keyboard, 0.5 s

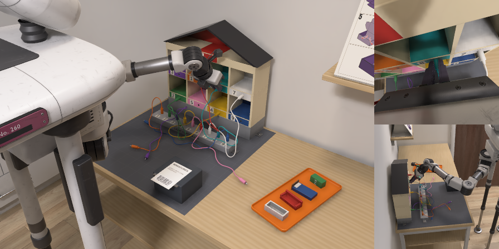R 104 670 1328, 42 75 51, 77 0 -64, 11. Base. Camera 865, -1 53 85, 100 2 0

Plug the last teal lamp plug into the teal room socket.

> a5 r1 s8 x11
